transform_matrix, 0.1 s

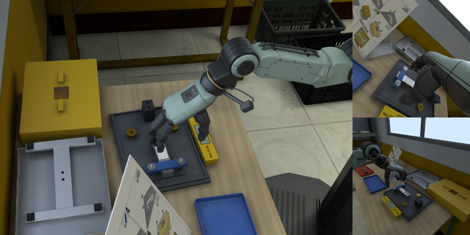R 505 240 117, 0 0 -100, 88 48 0, 94, tips 20 1 149, 31 113 151, 8 117 150, -13 48 79. Base. Camera 444 925 951, 8 -67 -74, -98 -20 8
matrix: -0.476 0.879 -0.003 0.505 0.879 0.476 0.002 0.240 0.004 -0.001 -1.000 0.117; gripper: 0.094; thumb: 0.020 0.001 0.149; index: 0.031 0.113 0.151; middle: 0.008 0.117 0.150; ring: -0.013 0.048 0.079
base: 0.000 0.000 0.000

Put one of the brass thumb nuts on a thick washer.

matrix: -0.491 0.871 -0.003 0.514 0.871 0.491 0.001 0.214 0.003 -0.002 -1.000 0.128; gripper: 0.079; thumb: 0.019 0.011 0.149; index: 0.031 0.106 0.150; middle: 0.008 0.106 0.150; ring: -0.013 0.048 0.080
